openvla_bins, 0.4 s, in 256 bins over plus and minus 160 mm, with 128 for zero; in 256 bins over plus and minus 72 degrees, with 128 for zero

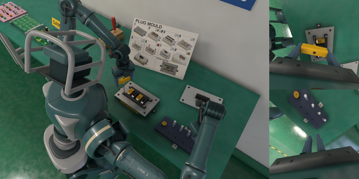R 268 203 816, -3 62 79, 93 -27 24, 16. L -58 -44 1032, 0 63 78, 86 -39 32, 75. Base. Camera 944, 2 -61 -79

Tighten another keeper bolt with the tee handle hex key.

128 128 128 128 128 128 37 125 129 127 126 179 192 153 128 128 128
